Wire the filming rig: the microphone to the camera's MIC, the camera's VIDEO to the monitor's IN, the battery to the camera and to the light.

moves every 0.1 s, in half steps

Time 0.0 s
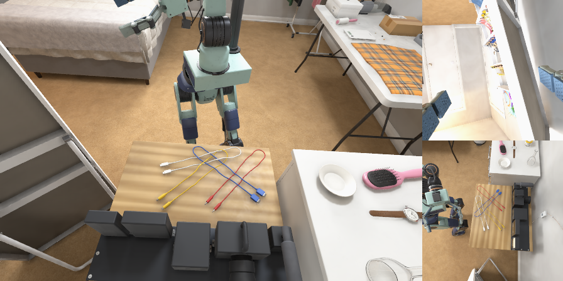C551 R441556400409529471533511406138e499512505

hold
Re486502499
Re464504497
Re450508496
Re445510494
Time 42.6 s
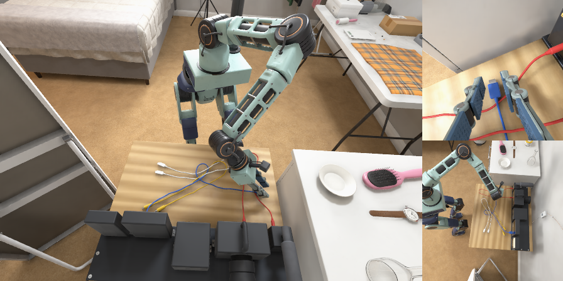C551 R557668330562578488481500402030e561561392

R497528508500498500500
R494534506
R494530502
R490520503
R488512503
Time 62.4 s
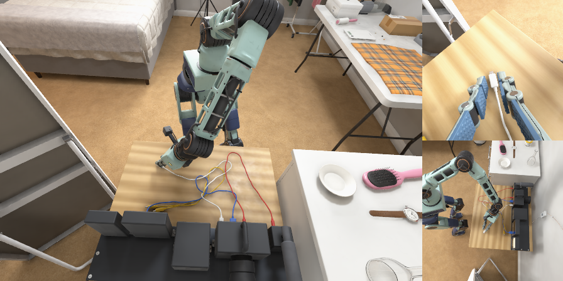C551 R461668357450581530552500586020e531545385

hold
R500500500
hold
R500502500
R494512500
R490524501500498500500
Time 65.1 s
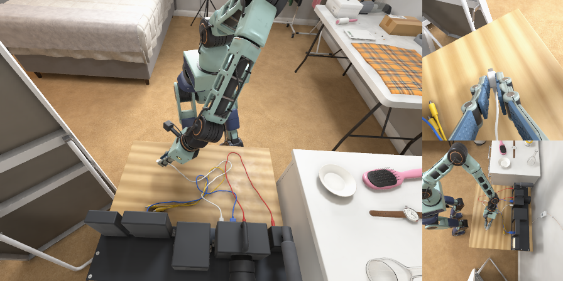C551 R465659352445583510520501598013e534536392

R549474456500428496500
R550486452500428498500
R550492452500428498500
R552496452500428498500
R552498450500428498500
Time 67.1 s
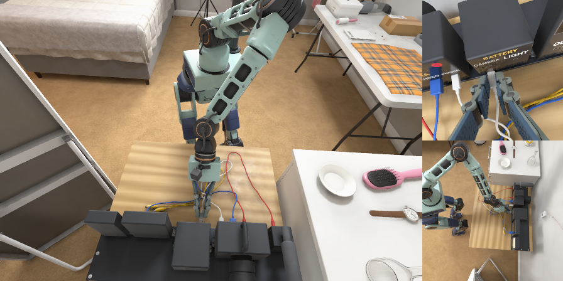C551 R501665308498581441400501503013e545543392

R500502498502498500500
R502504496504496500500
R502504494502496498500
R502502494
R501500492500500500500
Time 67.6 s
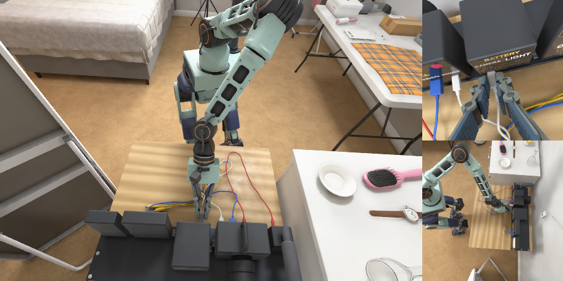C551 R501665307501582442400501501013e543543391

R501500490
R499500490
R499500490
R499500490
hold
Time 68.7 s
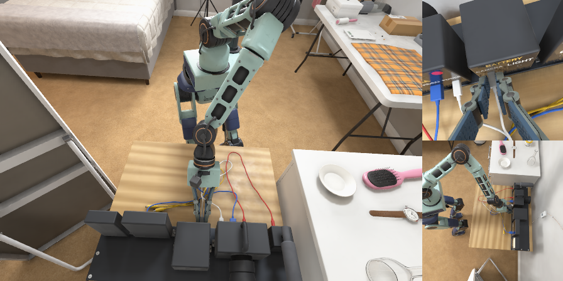C551 R501665305500583444400501501013e540543390

hold
R499498488
R500500496
R500500498
R500500500
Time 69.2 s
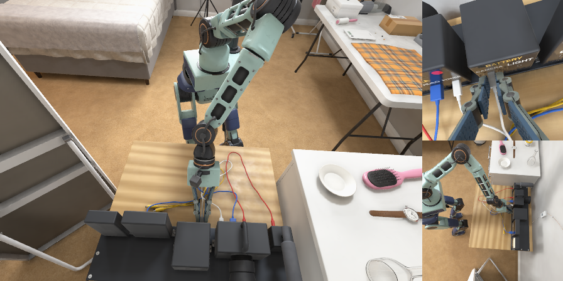C551 R501665305500582443400501501013e541543390

hold
hold
R500498500500500500510
R500498498500500500507
hold
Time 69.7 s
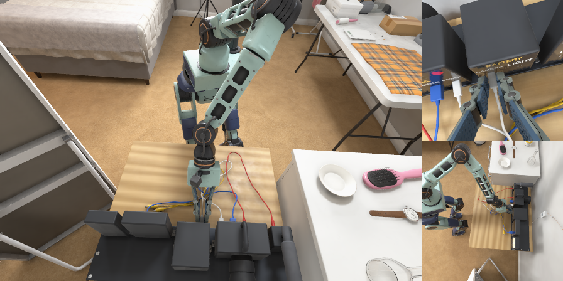C551 R501665304500582443400501501020e541543390

hold
hold
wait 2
R499486514e507490512
R498472528500502500500
R487458539496518500500
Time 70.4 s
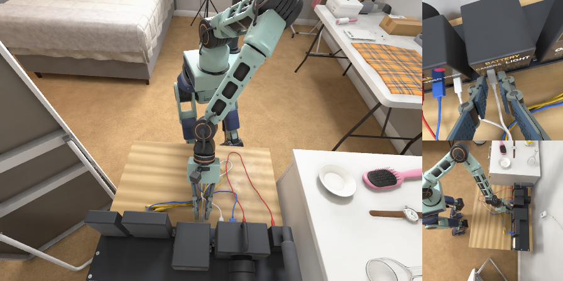C551 R501662307500582442400501502020e542541393

R471454544492536501500
R455464540492550501500
R442478529494562498500
R433490519498568496500
R433498513503568492500
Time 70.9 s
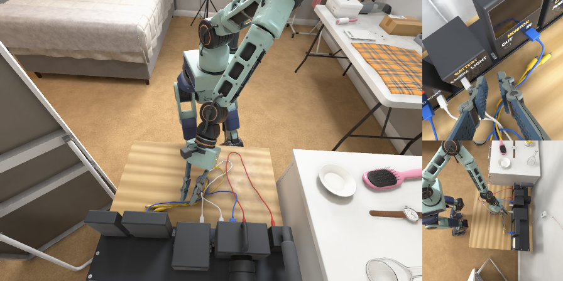C551 R489654316473579445412503548020e546533400

R433504509507566485500
R432502507509566481500
R435502509510562477500
R437502509514560471500
R438504509515556465500
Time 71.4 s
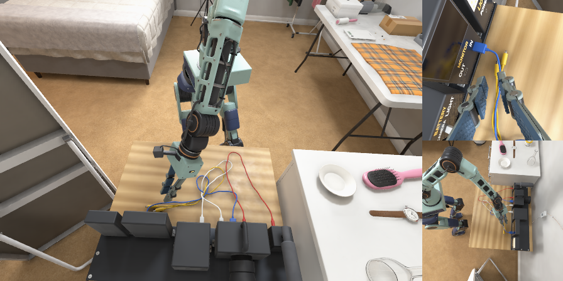C551 R470655318463589472456510590020e513528396

R440504509515552459500
R438508505513546457500
R434514499511538459500
R443528490506522473500
R459536483
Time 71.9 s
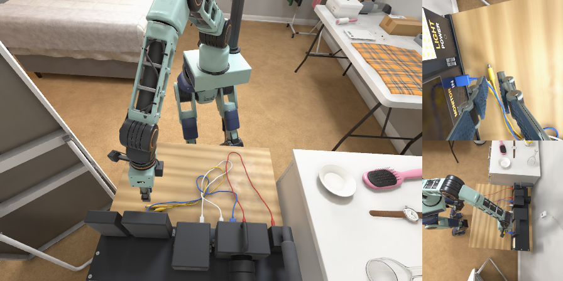C551 R453658319489599492497507600020e484537393

R481532483500500498500
R493522488
R498510494
hold
hold
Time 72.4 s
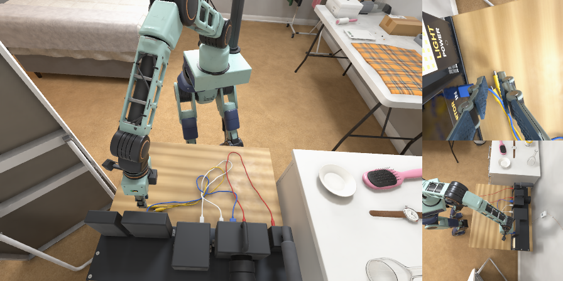C551 R451663316490599492497507600020e481543390

hold
R498514500500500496500
R498528500501500490500
R496536500501498490500
R500534498499498492500
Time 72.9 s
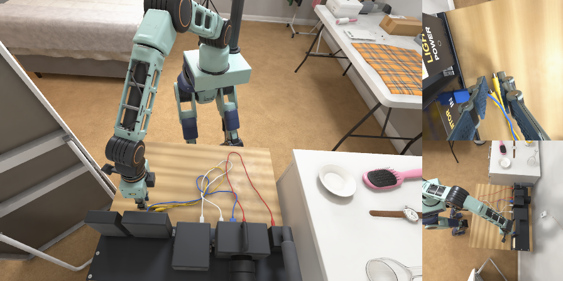C551 R450669316496600493496507600020e477547389

R502534500
R502532500
R502526500
R502518500
R502510500
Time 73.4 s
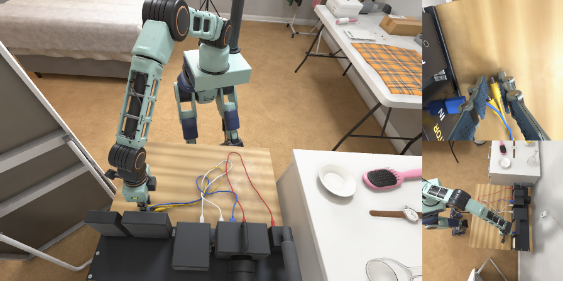C551 R451675316497600493496507600020e476551387

R502504500
R502502500500500500480
hold
hold
hold
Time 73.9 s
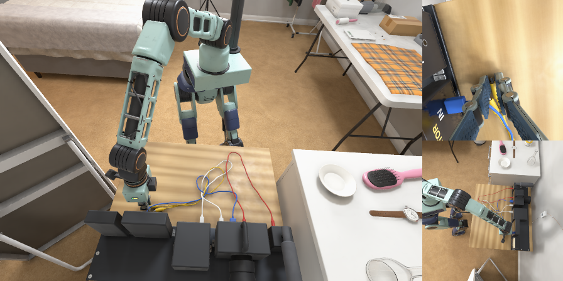C551 R451675316497600492497507600011e476551387

hold
hold
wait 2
R495498514500492500500
R488496531500484500500
R483496541500480500500
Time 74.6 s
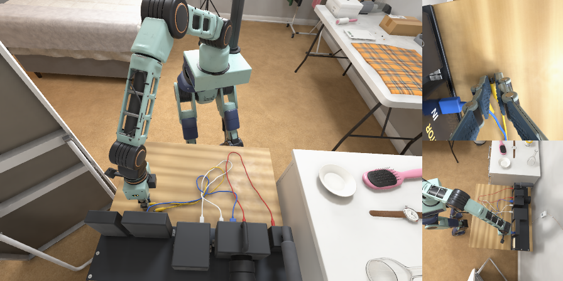C551 R450675319497600492491508599011e475549389

R481498544500478500500
R485502535500480500500e472486524
R490504527500486500510
R495504514502494500509
hold
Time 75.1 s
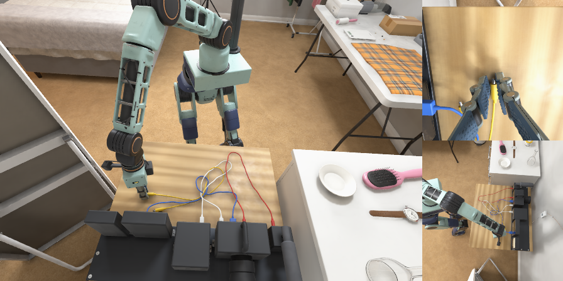C551 R447675327498600492476508597018e469545394

hold
R500498500500500502500
R502486502499500510500
R506474502498502522500
R512472503495506540500e603458482
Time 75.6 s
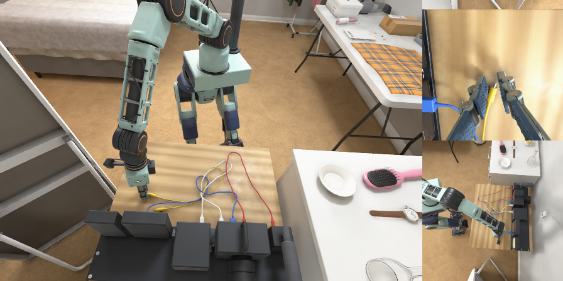C551 R447673328490599491476506597020e475542393

R518480505494506555500e642468471
R522486504495506559500e668492465
R522488502494508557500e678518466
R522488502494506547500e653530476
R522490500494504533500e610528490
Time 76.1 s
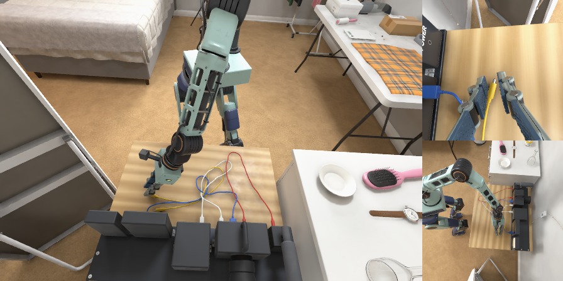C551 R454669328446584488480501598020e515541386

R514494503497502518500e562520495
hold
hold
hold
R502502498500502500504
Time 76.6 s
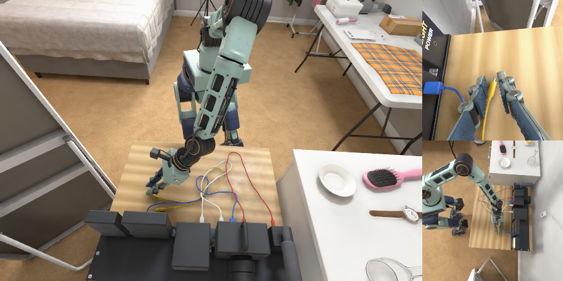C551 R456668329440579488481500598020e523543385

R506504494500506500500
R507506491500512500500
R507508491500522500500
R508510493500528500500
R508512493500526500500
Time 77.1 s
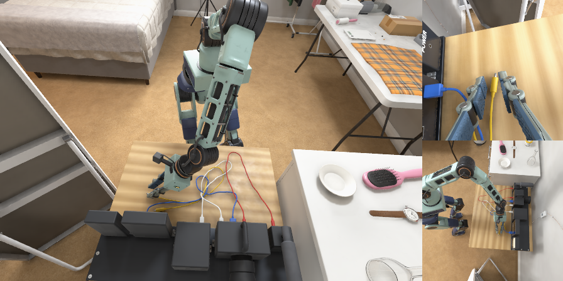C551 R457670327439579497496500600024e521547382

R506512496500522500500
R504514498500516500500
R502518498500510500500
R502520498
R500518500500502500500
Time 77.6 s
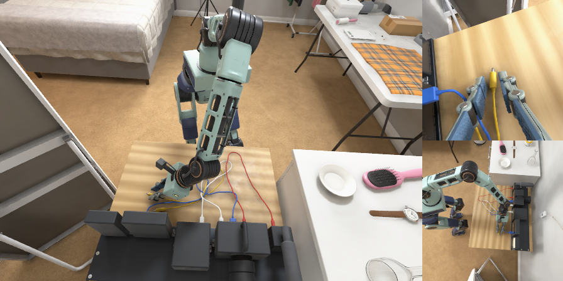C551 R458675326439579506509500600024e520554379

hold
R500502500
R500500500500500500476
hold
hold
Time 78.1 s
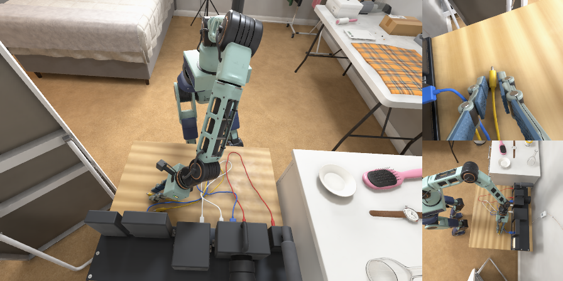C551 R458676326439579506510500599015e520555378

hold
hold
hold
hold
hold
R500500500500500500510
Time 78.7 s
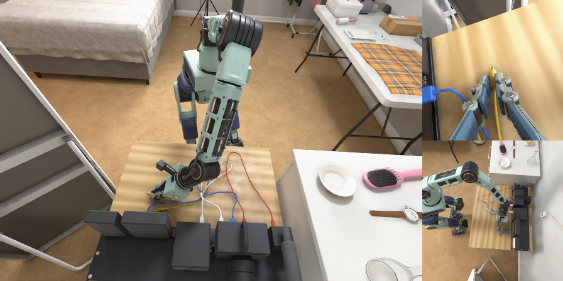C551 R458676326439579506510500599011e520555378

R500500500500500500507
hold
hold
R500500500500502500500
R500500500500508500500
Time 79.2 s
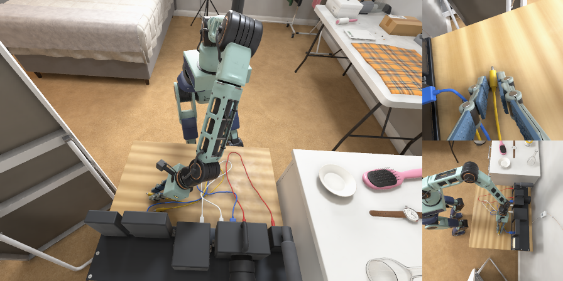C551 R458676326439579507511500599018e520555378

R500500500500514500500
R500500500500518500500
R500500500500518500500
R500502500500514500500
R500500500500508500500
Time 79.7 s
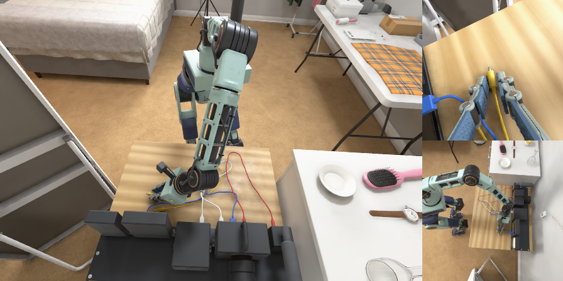C551 R458676326440579515525500597018e518559377

hold
hold
R500500500500500500482
hold
hold
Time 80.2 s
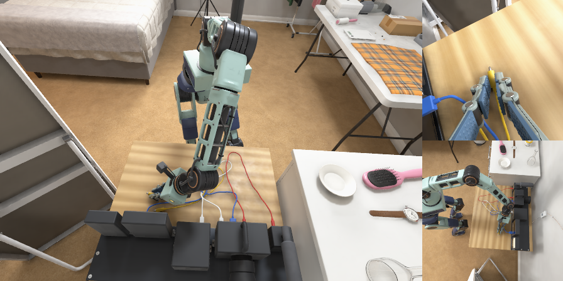C551 R458676326441579516526500597011e517559376

hold
hold
hold
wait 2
R502480498
R504458498500496500500
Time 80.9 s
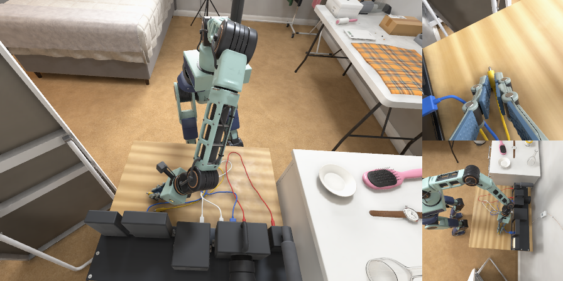C551 R458674326440579516526500597010e518558377

R502440498506478496500e492440525
R494438498511458491500e481422536
R482446497511444487500e469418543
R472458496509438485500e456420548
R463470495507432485500
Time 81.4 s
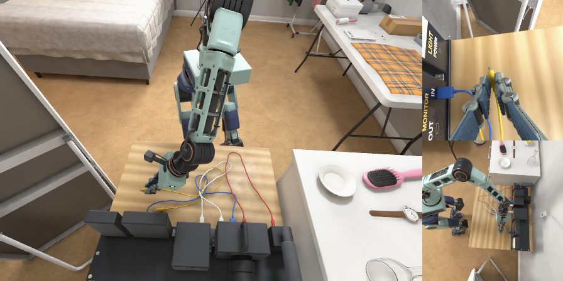C551 R455660325444583498486493599010e512539387

R458478495503432486500
R456488495499432486500
R454494496497430488500
R454498496493430492500
R454500496490430495500
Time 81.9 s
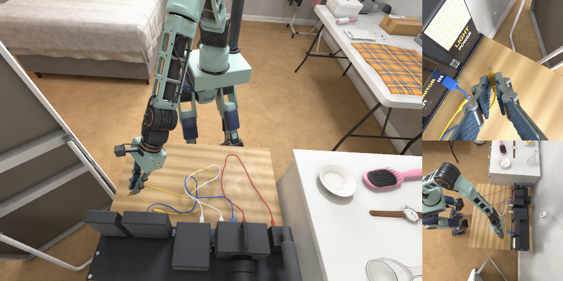C551 R444656324465587467429498570010e492527399

R455504493486432497500
R457506489484436499500
R461510483482436503500e387530543
R462516475481438508500e413542521
R477534468486454505500
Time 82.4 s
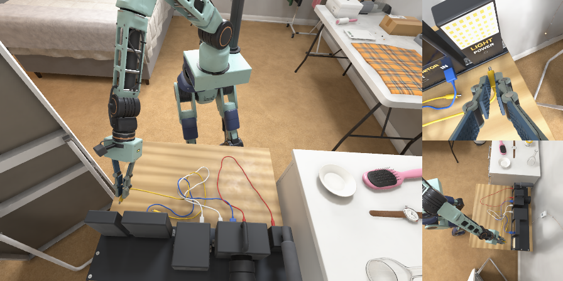C551 R434658321492580441401502516010e463532410

R485542457490476505500
R493536458
R496518468
R497506482
hold
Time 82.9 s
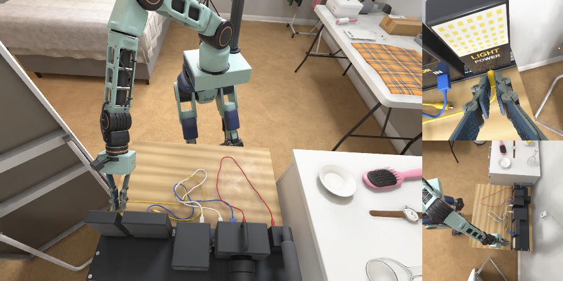C551 R432665312497577437400500505010e458541405

hold
hold
R498498498502496500500
R496498494502494500500
R495500492
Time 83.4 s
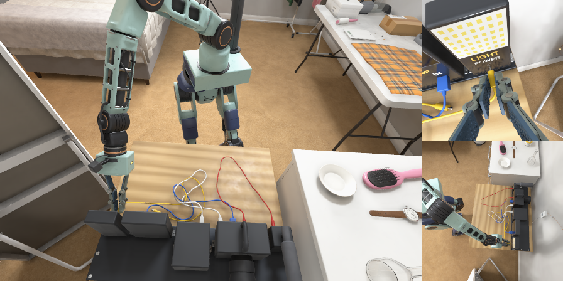C551 R432665311498578437400500503010e459542405

R499502492500498500500
R499500492
R499500490
R499500490
R499498488
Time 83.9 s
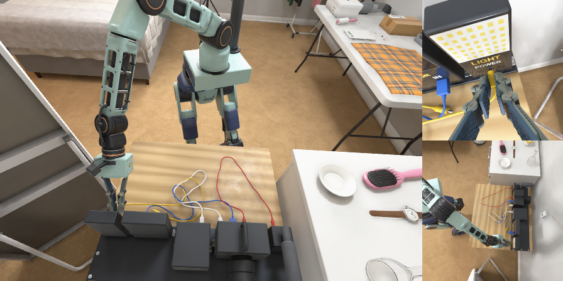C551 R432665309499578438400500502010e460543403

hold
hold
hold
R499498486
R498498478
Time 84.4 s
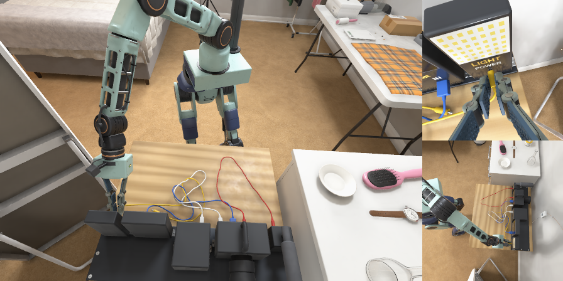C551 R432665309499578438400501502010e461543402

R498496474
R498496474
R498494478
hold
hold
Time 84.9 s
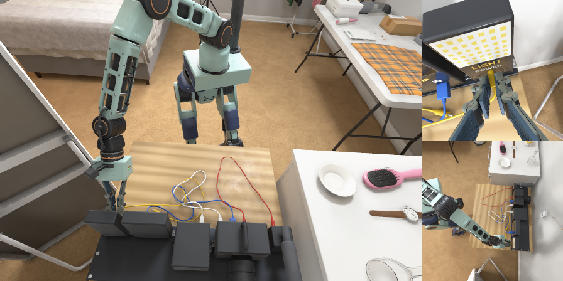C551 R432665308499579439400501502010e463544399

R497496488
R498496496
R498498500
R498498502
hold
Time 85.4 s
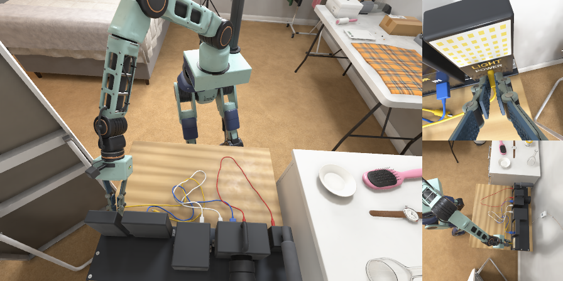C551 R432665308499578438400500502010e461543401

hold
R500498500500500500510
R500498500500500500507
hold
R500498500
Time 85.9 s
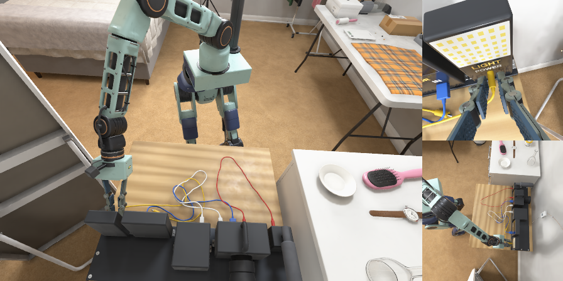C551 R431665308499578438400500502018e461543401

hold
hold
hold
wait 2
R501486514
R502470528500502500500
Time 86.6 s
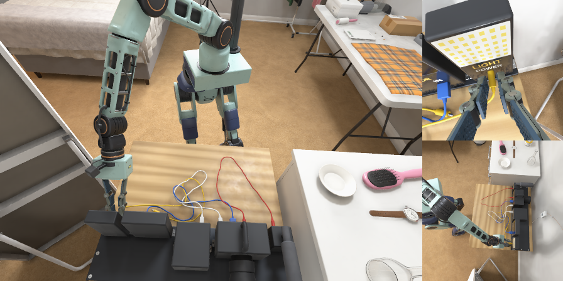C551 R432664309499578438400501502017e461542402

R513458535502518500500
R529460538506536498500
R543472531508544497500
R544488519506544498500
R542494505504544500500
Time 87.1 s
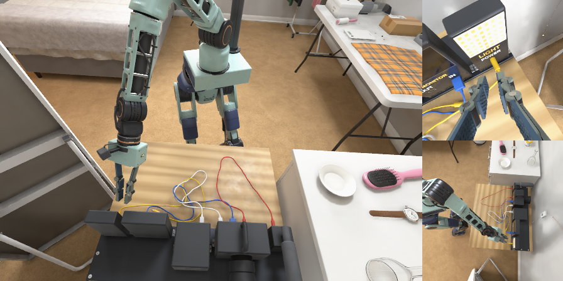C551 R439656317483580443405502531017e479529402

R540496503504546500500
R546498498502550500500
R550502496502552500500
R556504494500558502500
R564504493498568504500
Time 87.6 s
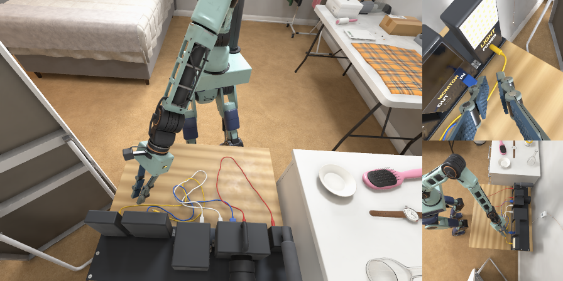C551 R451656317460582459430502571017e514532392

R573508486497570508500
R573514484497568512500e625586476
R562524477497550510500e581582478
R548534468498524506500
R526534472
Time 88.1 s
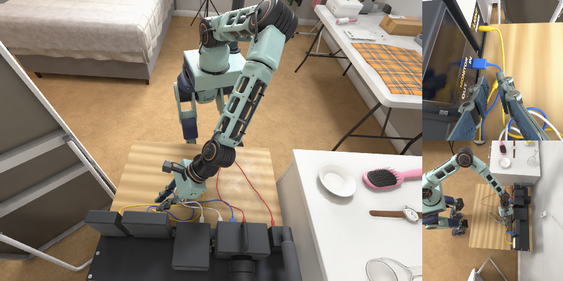C551 R469661311440578482472500596017e541551386

R510528479500500500500
R501516488
hold
hold
R502516496500498500497
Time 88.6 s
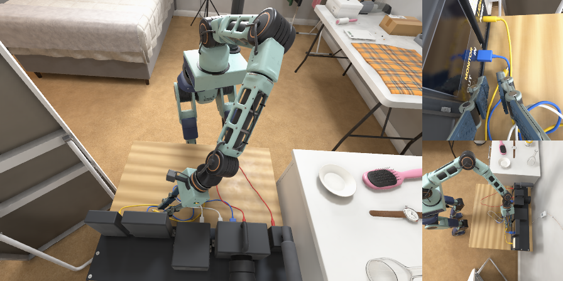C551 R470665308440578483472500596017e541555384

R503532490
R501542492500498500500
R500538496
R498530502
R498522506
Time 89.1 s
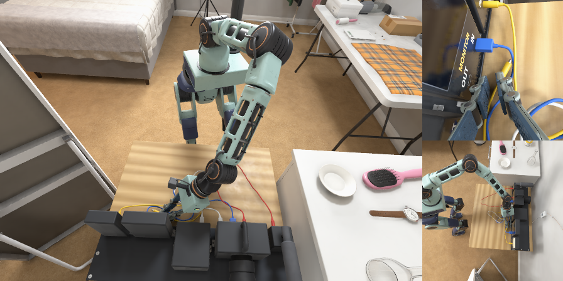C551 R470674307440578482471500596014e541563381

hold
R500504502
hold
R500500500500500500485
R500500500
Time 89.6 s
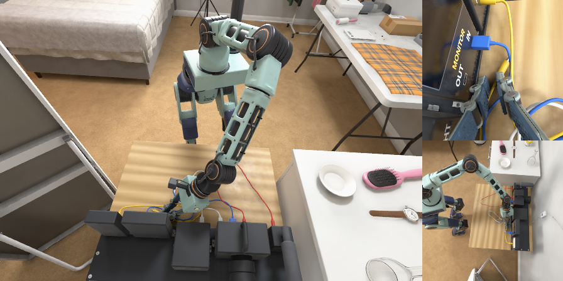C551 R470676308440578482471500596014e541563381

hold
hold
hold
hold
hold
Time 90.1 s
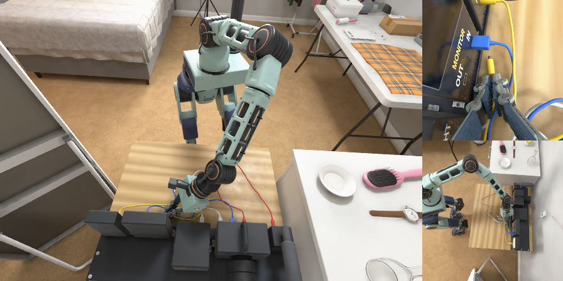C551 R470676308440578482471500596002e541563381

hold
R512486501
R524468502
R525440506
R509422513500502500500
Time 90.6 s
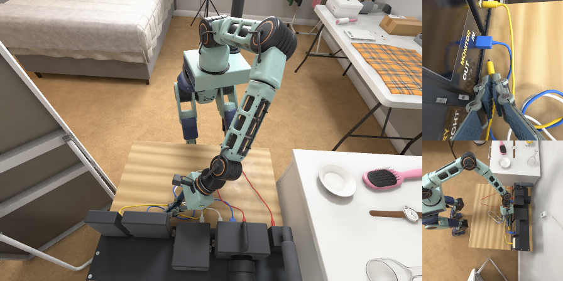C551 R474669308440578481471500596002e544558384

R485424533500516500500
R462440551502534500500
R443474563502548500500
R435506569500556500500
R444542560500556502500
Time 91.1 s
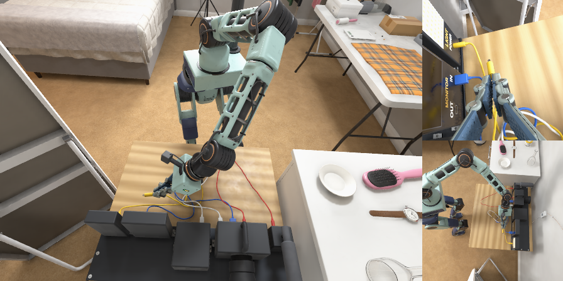C551 R463657322437578501503501600002e540551385

R463568543502550502500
R480574524502532502500
R491566511500512500500
R498546502
R500528500498498500510
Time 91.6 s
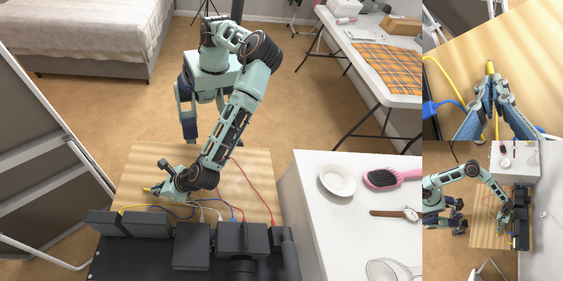C551 R458674328439577518528500596002e535567378

R500514500
R500504500
hold
hold
R500496500
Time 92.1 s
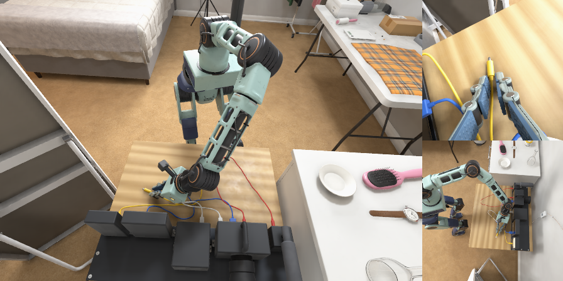C551 R458676328439577517527500596013e536568377

R500492500500502498507
R496476500500506498500
R492460501500510498500
R484462503500514498500
R478474506500514498500
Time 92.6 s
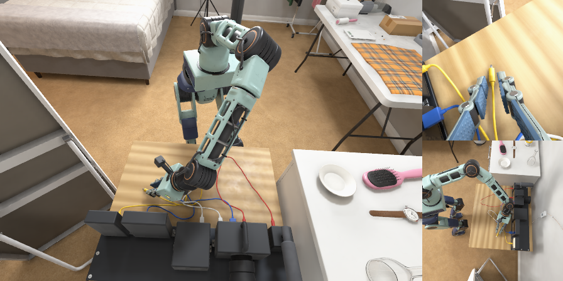C551 R456669329441578521534500594020e533564378

R484492505
R494498500
R500500500500500500500
R500500500
R500502500500502500500
